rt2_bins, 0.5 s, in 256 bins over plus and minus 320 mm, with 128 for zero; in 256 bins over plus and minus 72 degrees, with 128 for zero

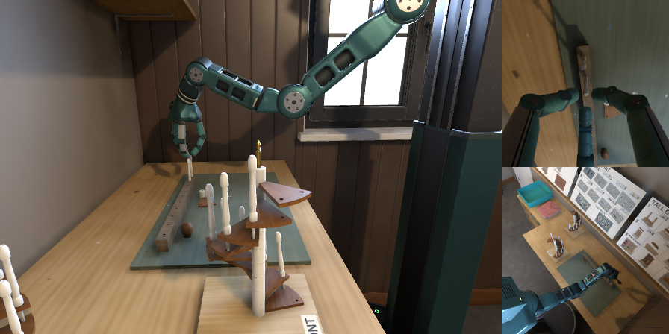R 639 -93 132, 0 1 -100, -82 57 0, 20, tips 0 -18 152, 16 9 153, -16 9 153. Base. Camera 473 779 337, -3 -96 -28, -100 3 -1

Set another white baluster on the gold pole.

0 128 128 116 128 128 128 220 128 128 128 128 128 128 128 128 128 128 128 128
